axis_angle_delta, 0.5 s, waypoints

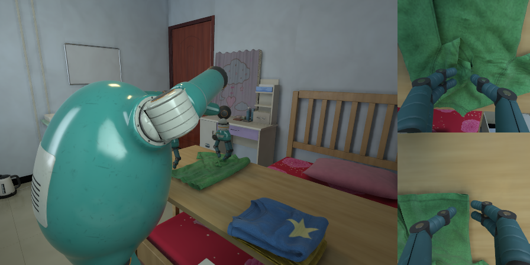R 310 145 870, 0 0 -100, -4 100 0, 26, tips 0 -22 145, 12 21 146, -12 21 147. L 586 63 866, 0 0 -100, -3 100 0, 25, tips 0 21 145, 12 -21 147, -12 -21 147. Base. Camera -276 -666 1273, 66 71 -24, 73 -68 1

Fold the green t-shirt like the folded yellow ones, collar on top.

right position: 0.0 0.0 0.0; gripper: 2.6; thumb: 0.0 0.0 0.0; index: 0.0 0.0 0.0; middle: 0.0 0.0 0.0
left position: -0.3 2.5 2.9; rotation: 0.29 0.74 0.60 0.3; gripper: 2.4; thumb: 0.0 0.0 0.0; index: 0.0 0.0 0.0; middle: 0.0 0.1 0.0
base: 0.0 0.0 0.0
